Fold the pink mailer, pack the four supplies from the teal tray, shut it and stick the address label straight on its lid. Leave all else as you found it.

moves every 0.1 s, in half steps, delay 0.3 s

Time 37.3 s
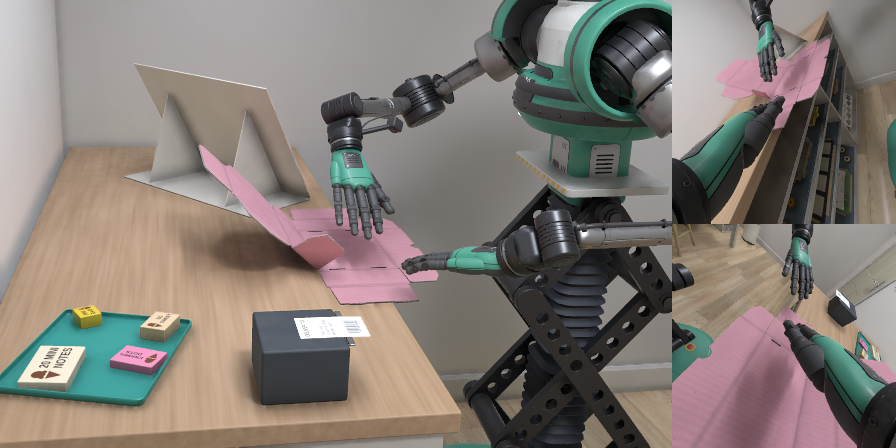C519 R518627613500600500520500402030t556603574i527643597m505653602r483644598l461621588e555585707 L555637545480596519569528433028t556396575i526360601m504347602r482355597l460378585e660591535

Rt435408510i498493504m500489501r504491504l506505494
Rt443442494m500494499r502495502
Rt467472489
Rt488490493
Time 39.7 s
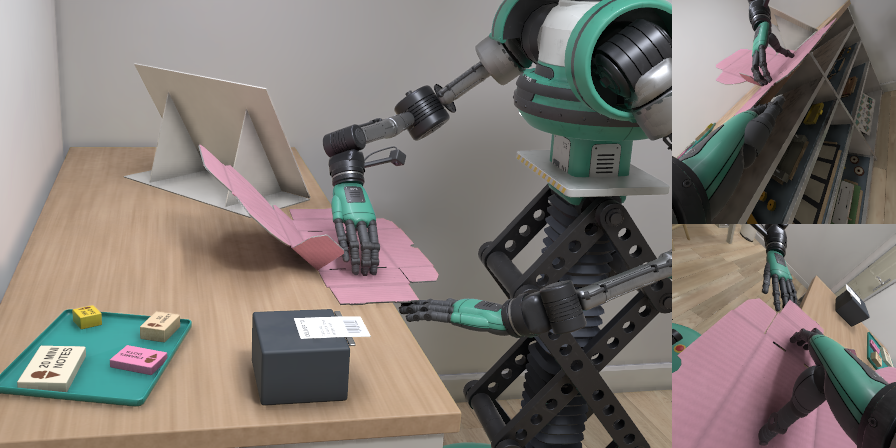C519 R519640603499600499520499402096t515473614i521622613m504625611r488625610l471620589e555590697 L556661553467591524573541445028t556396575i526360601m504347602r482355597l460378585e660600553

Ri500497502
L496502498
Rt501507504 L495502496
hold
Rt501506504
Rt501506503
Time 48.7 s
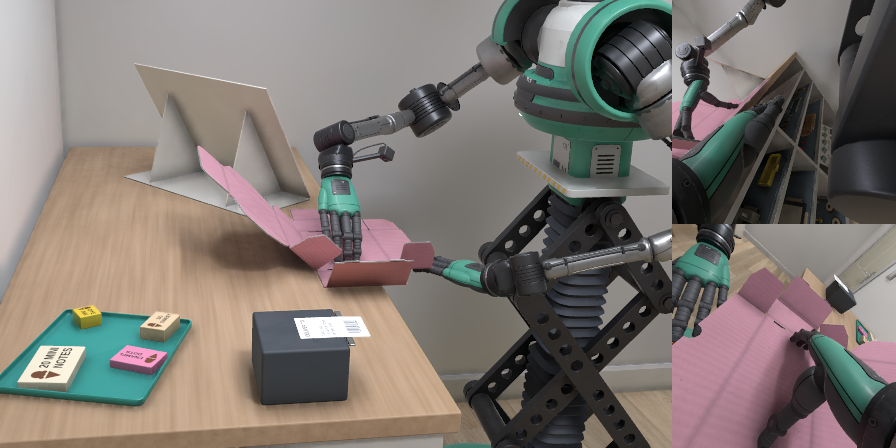C519 R513640613500600496513496401096t515467610i521624613m504624613r488625610l471621589e558590705 L565664607474590536551544426028t556396575i526360601m504346602r483355597l460378585e663601562

Rt499498498
Rt500498498 L497488501
Rm501493505 L497464501
Rt501498498i500500499m501491505 L494444500499500497500
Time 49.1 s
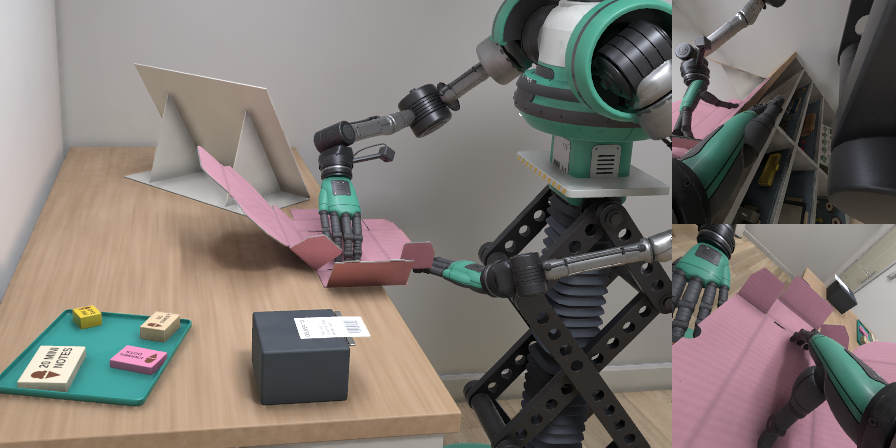C519 R513640613500600496513496401096t514466609i521624613m504628612r488625610l471621589e558590705 L565664607474590536551544426028t556396575i526360601m504346602r483355597l460378585e663601562

Rt502498498m501490505 L485438494499502497500l500499500
Rm501489506 L468436483495512496500e476512475
Rt502497498m501488506 L450434469488524493500l499499499
Rm501487506 L433444462486526492500l498499499
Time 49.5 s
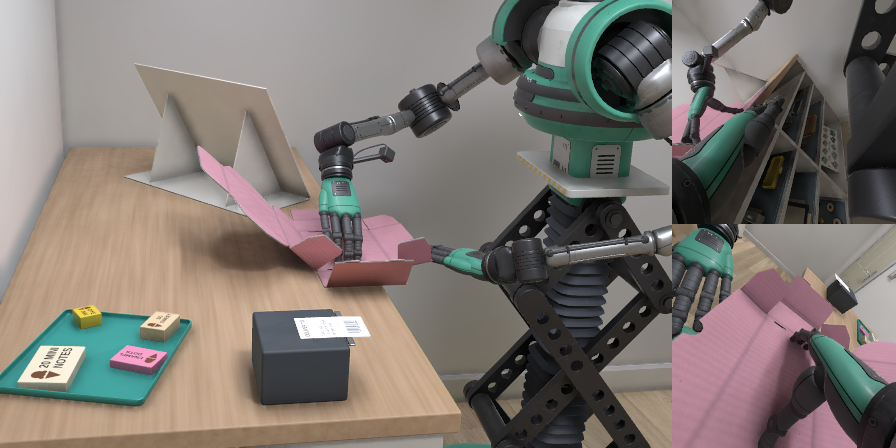C519 R513640613500600496512496401096t514466608i521624612m504630612r488625610l471621589e557590704 L565656607475590536551543426028t556396575i526360601m504346602r483355597l461378586e664600561

Rt502497498m501486507 L427466468490518494500
Rt500497498i500501501m501485507 L439484479495508496500l496497496
Rt501497497m501485507 L465494490l495498496
Rt498497497m501484507 L498500499
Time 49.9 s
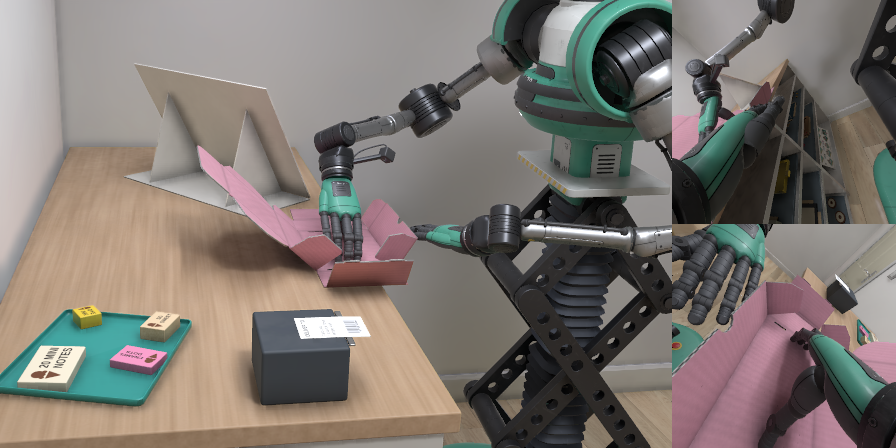C519 R513640613500600496513496401096t514465608i521623612m503629611r488625610l471621589e558590704 L558646602483593533542537417028t556396575i526360601m504346602r483355597l464379588e654604553

Rt501497497m501483508 L531506504l494499498
Rt496496497 L553518509504492502500l494500499
Rt496497496m502481508 L561536510511480505500l494500500e593462542
Rt497496496i500500499m502480508 L559546483515474506500
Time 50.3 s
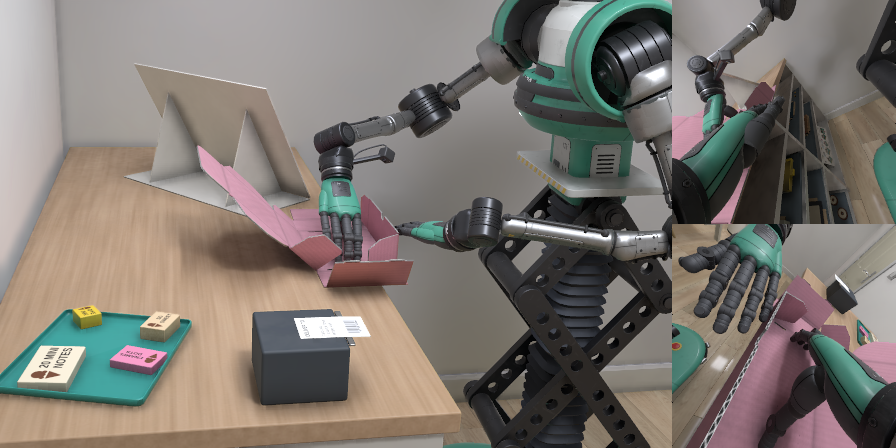C519 R513641613500600495513496401096t514464607i521624613m503629611r488625610l471621589e558590704 L552644600485594531539534414028t556396575i526360601m504346602r483355597l463377585e646607549

Rt497497496 L550550436511478505500l499500500
Rt498497497m502478508 L534546406507482503500l502500500
L520540404504480502500l503500500
Rt501498497m502477509 L505534414500470500500l503500501
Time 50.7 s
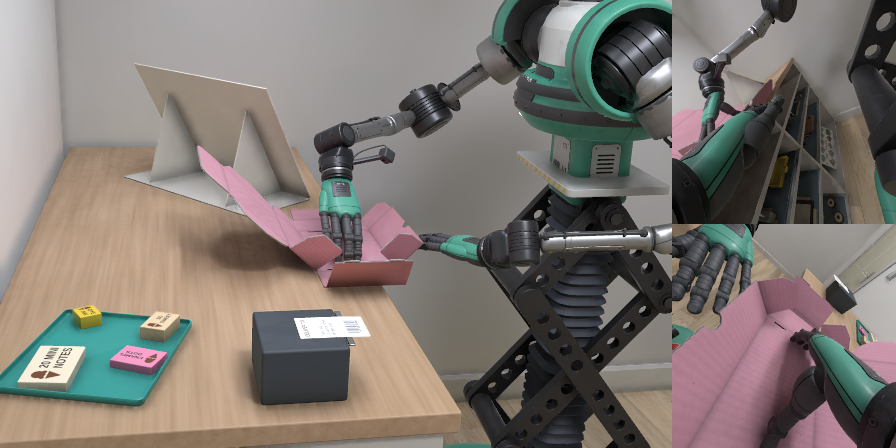C519 R513641613500600495512495401096t512463606i521624612m503629611r488625610l471621589e558591705 L564651599478591535548541423028t556396575i526360601m504346602r483355597l456376584e662600555

Rt502498497m502476509 L495534416495460496500
Rt500498497 L485530425495460496500
Rt498497497m502474509 L476520443497470497500l500500499
Rt499497497 L451506461498482499500
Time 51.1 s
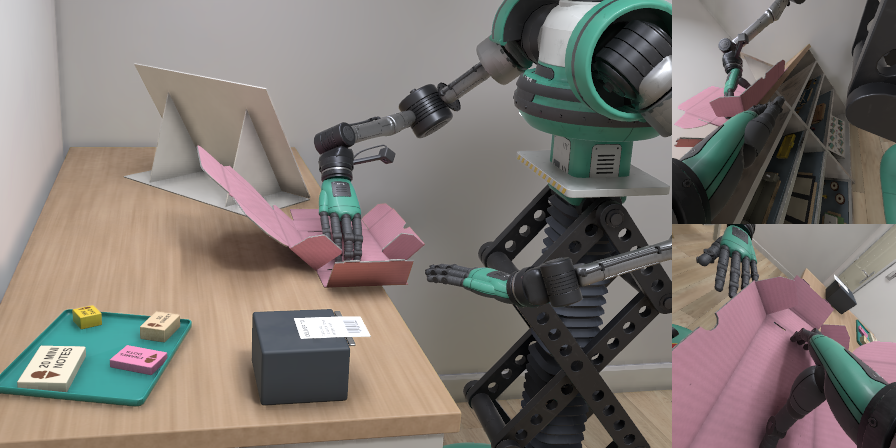C519 R513641613500600495512495401096t512462606i521624612m504628611r488625610l471621589e558591705 L568657582472590534557544431028t556396575i526359601m504346602r483355597l459376584e669594556

Rt498498497m502473509 L418494473498492499500e449538481
Rm502472509 L417490481l500499499
Rt499498498m502471509 L452492491
L487498499l499498498
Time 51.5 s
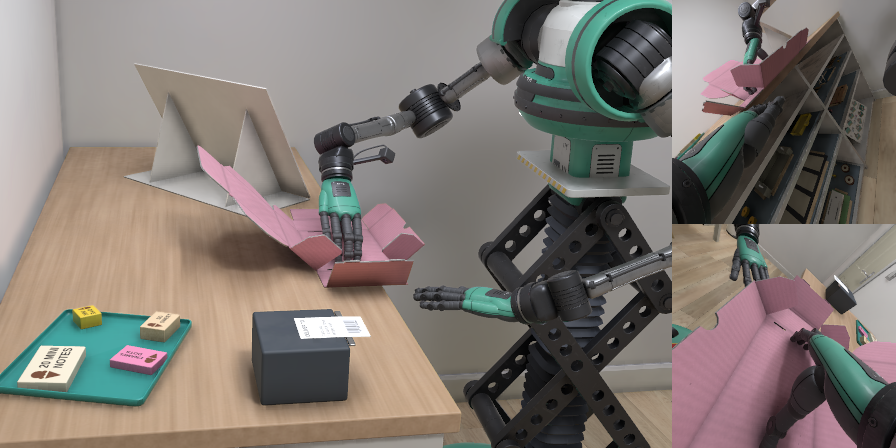C519 R513641613500600495512495401096t512463605i521624612m504628611r488625610l471621589e558591704 L561662568467591525572542445028t556396575i526359601m504346602r483355597l460378587e668596559

Rt500498499i500500501m501470510 Ll499498498
Rm501469510
Rm502469509 Ll500499498
Ll501500500
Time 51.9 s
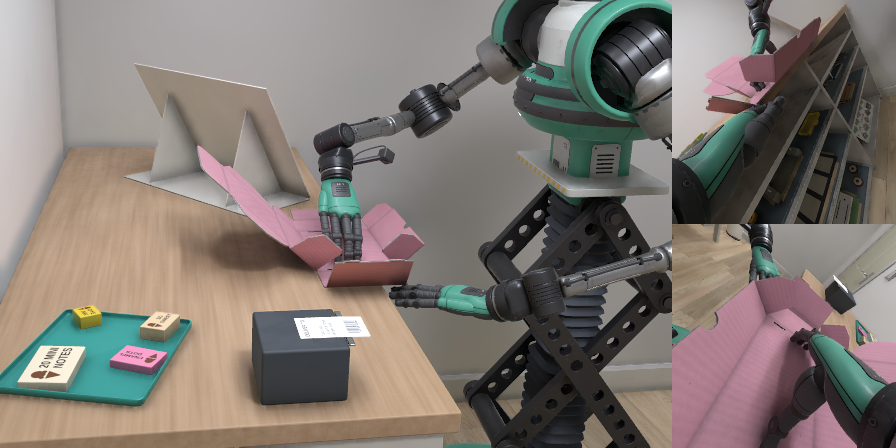C519 R513641613500600494512494401096t512463605i521624612m504628611r488625610l471621589e558591705 L553660567467591525572541445028t556396575i526359601m504346602r483355597l460377585e661601555

Rm502469509 L497500501l500501501
L497500503l500501501
Ri500500499m501471508
Li500501500
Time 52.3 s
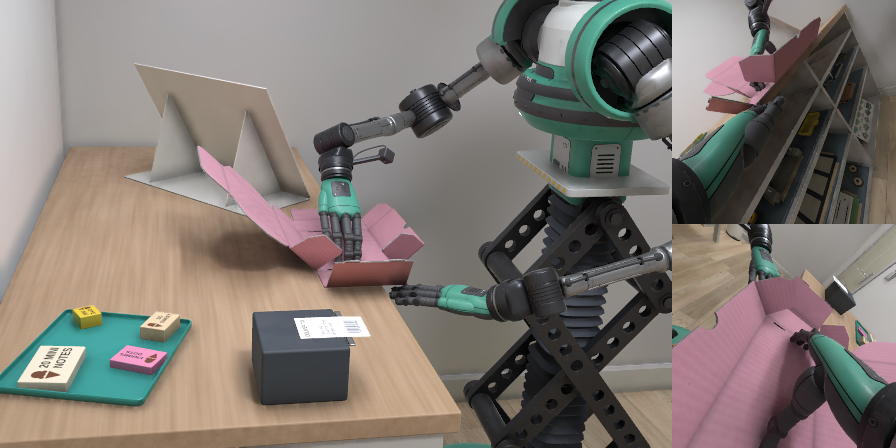C519 R513641613500600494512494401096t513463605i521624613m504626612r488625610l471621589e558591705 L553660567467591525572541445028t556396575i526359601m504346602r483355597l460376584e661601556

Li500497496
Rm500475508
Rm500477508 L498498499499500497500
Rm500479508 L499486497498500495500
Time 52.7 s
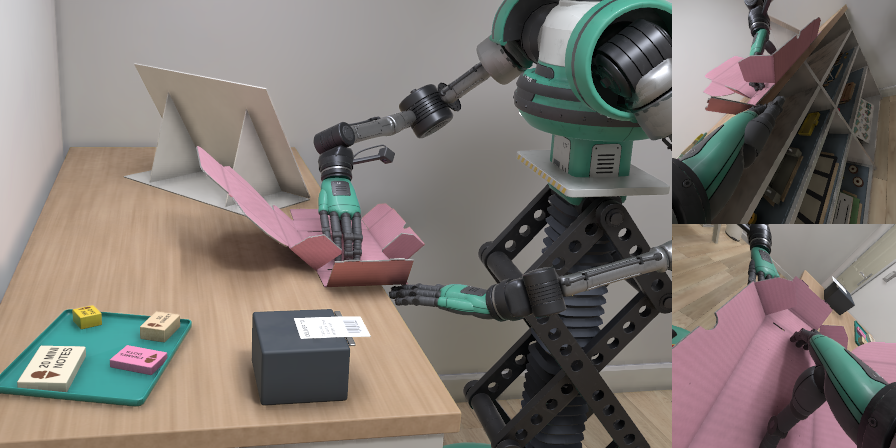C519 R513640613500600493512494401096t513463605i521623612m505621613r488625610l471621589e558591705 L553660567467591525572541445027t556396575i526361602m504347602r483355597l460377585e661601556

Rt501502503m501481508 L499472497494502493500i501497496
Rt502505506m501483508 L496464494496506494500i500501500m501500500
Rt502505506m501484508 L490464492497510497500i501497496
Rt502505504m500485507 L486466488499518497500
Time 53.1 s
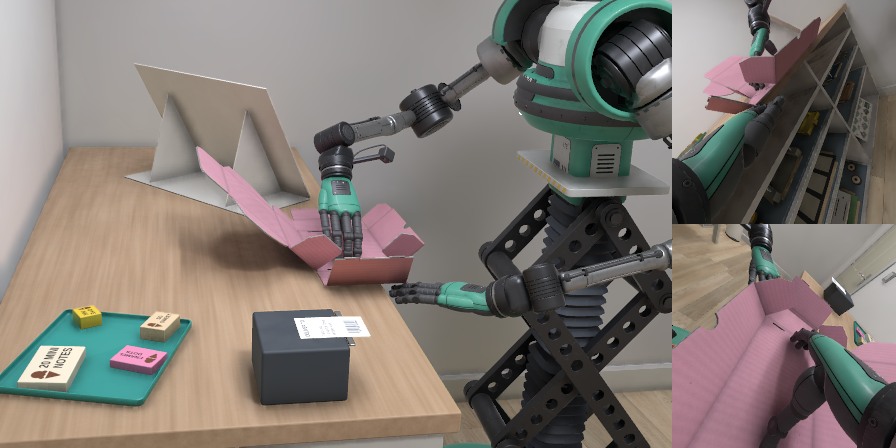C519 R513640613500600493512493401096t513463605i521624612m504618614r488625610l471621589e558591705 L553658567469592524573539444028t556396575i526359601m504347602r483355597l460377585e661600555

R505532509510500496500t502502502i500503499m500488506r500502498l499502498 L480470485498524499500m500498498
R507512505475500492500t502502501i500503498m500489505 L476474486500528500500m500498497
R507488505439500486500t503501500i500503497m500492503r500503497l499502497 L471478486502532501500i500497496m499497496
R505474513421500487500t504501500i500502497m500506496r500503498l500502498 L470478488503534499500i500501500m499497496
